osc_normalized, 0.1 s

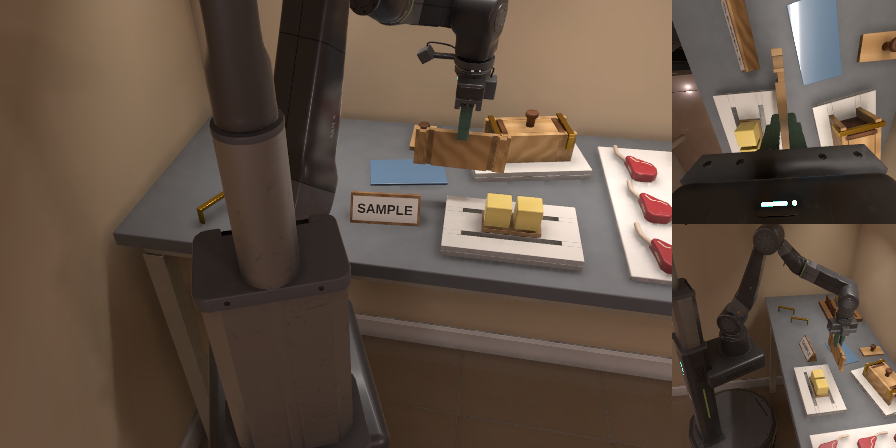R 361 -398 165, 2 3 -100, 92 -40 0, 11. Base. Camera -524 -8 704, 77 -12 -63, -18 -98 -4

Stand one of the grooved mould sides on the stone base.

[-0.120, -0.086, -0.010, 0.000, 0.000, 0.000, 1.00, 0.000, 0.000, 0.000]
